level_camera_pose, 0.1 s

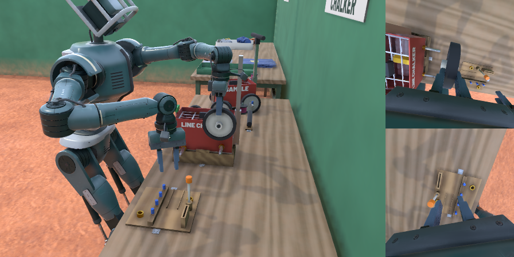R -76 517 926, 4 100 -7, -96 2 -26, 38. L 102 412 1170, -1 100 -1, -19 -1 -98, 24. Base. Camera 1459, 0 38 92, 100 0 0
R481629482504600493404502474038 L526603542499600499481499402024 B500500500

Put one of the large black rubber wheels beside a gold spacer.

L526617543499600499482499402000
